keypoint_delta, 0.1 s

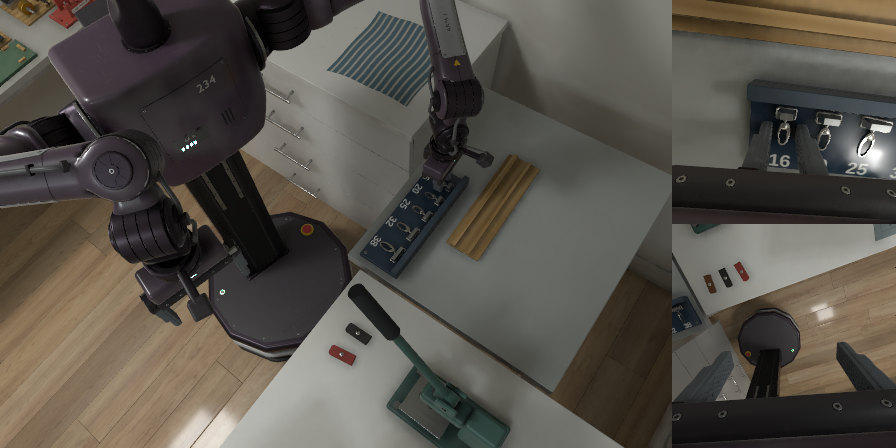R -269 712 266, 0 100 0, -79 0 -61, 110. L 126 1065 648, 0 100 0, -59 0 -81, 25. Base. Camera 1090, -10 88 46, 99 11 0

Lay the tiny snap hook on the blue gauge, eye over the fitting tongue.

R500500500500500500500500500 L500499500503500503497500496 B500500500
